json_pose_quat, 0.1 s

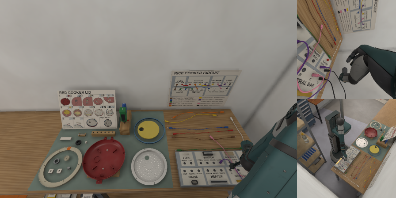R 434 -324 175, 7 -62 -79, 99 -7 14, 12, tips 17 28 106, 17 66 108, 6 44 74. Base. Camera 23 182 883, 74 8 -66, 10 -99 0
{"arm": {"position": [0.434, -0.324, 0.175], "rotation": [0.268, 0.705, 0.629, -0.189], "gripper": 0.012, "thumb": [0.017, 0.028, 0.106], "index": [0.017, 0.066, 0.108], "middle": [0.006, 0.044, 0.074]}, "base": [0.000, 0.000, 0.000]}

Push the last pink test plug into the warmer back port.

{"arm": {"position": [0.449, -0.314, 0.173], "rotation": [0.236, 0.752, 0.601, -0.132], "gripper": 0.013, "thumb": [0.017, 0.027, 0.107], "index": [0.017, 0.067, 0.108], "middle": [0.007, 0.044, 0.074]}}
